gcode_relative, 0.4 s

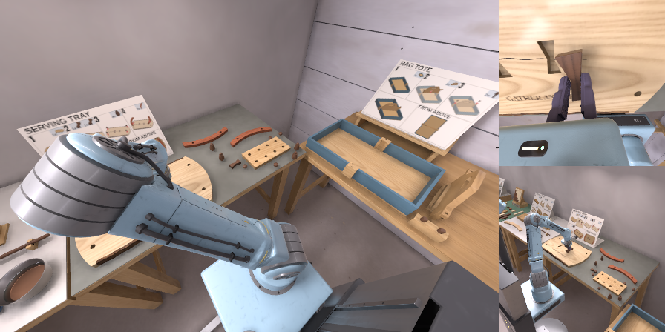R 509 180 73, 20 1 -98, 12 -99 1, 17. Base. Camera 4 139 616, 54 -39 -75, -58 -81 0

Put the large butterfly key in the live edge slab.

G91 G1 X24.5 Y77.9 Z-6.2 A-0.2 B0.4 C-6.0 S0.0
